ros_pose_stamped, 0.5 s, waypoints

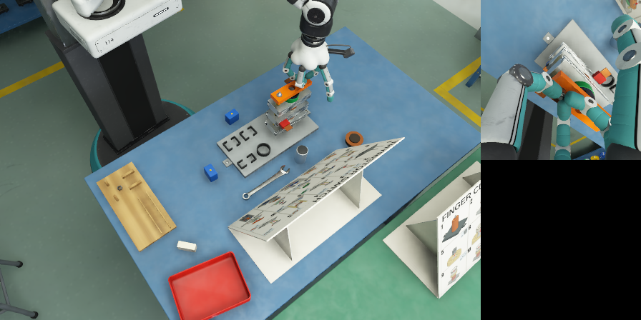R 617 295 196, 0 0 -100, -25 -97 0, 9, tips 0 -12 133, 90 -29 145, 9 8 132, -4 13 133, -89 -29 145. Base. Camera 1035 -326 1025, -36 33 -87, 67 74 0
pose: {position: {x: 0.6171, y: 0.2953, z: 0.1960}, orientation: {x: -0.992, y: 0.128, z: 0.000, w: 0.000}}
gripper: {position: 0.0088}
thumb: {thumb_x: 0.0000, thumb_y: -0.0118, thumb_z: 0.1326}
index: {index_x: 0.0895, index_y: -0.0286, index_z: 0.1448}
middle: {middle_x: 0.0091, middle_y: 0.0079, middle_z: 0.1324}
ring: {ring_x: -0.0040, ring_y: 0.0127, ring_z: 0.1328}
little: {little_x: -0.0895, little_y: -0.0288, little_z: 0.1449}
base: {forward: 0.0000, left: 0.0000, turn_left: 0.000}

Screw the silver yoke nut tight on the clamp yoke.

pose: {position: {x: 0.6177, y: 0.2952, z: 0.1960}, orientation: {x: -0.992, y: 0.128, z: 0.001, w: -0.001}}
gripper: {position: 0.0000}
thumb: {thumb_x: 0.0010, thumb_y: 0.0020, thumb_z: 0.1211}
index: {index_x: 0.0902, index_y: -0.0287, index_z: 0.1447}
middle: {middle_x: -0.0038, middle_y: 0.0014, middle_z: 0.1225}
ring: {ring_x: -0.0032, ring_y: -0.0066, ring_z: 0.1202}
little: {little_x: -0.0900, little_y: -0.0290, little_z: 0.1444}
base: {forward: 0.0002, left: 0.0001, turn_left: 0.000}
